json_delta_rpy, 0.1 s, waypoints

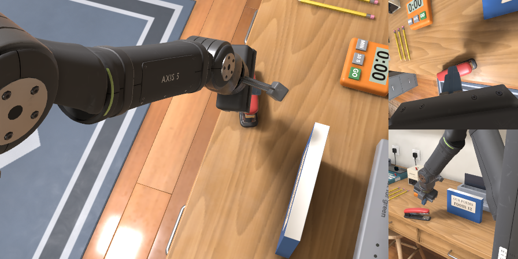R 264 592 97, 27 41 -87, 17 -91 -38, 0. Camera 350 126 888, -19 40 -90, 94 33 -5

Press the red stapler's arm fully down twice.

{"arm": {"position": {"x": 0.5, "y": -5.0, "z": -21.6}, "rotation": {"roll": 0.1, "pitch": -0.9, "yaw": -0.5}}}
